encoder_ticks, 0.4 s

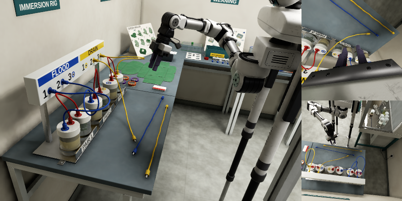R joints 75 109 -69 118 114 -81 5, 670 -30 301, 24 20 -95, -68 73 -2, 28. Torso joints 687. Camera 484 960 668, 16 -86 -48, -97 -22 8
2902,3286,1260,3389,3344,1129,2109,28,687

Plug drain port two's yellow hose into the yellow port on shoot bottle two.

2814,3267,1147,3432,3335,1199,2698,28,688
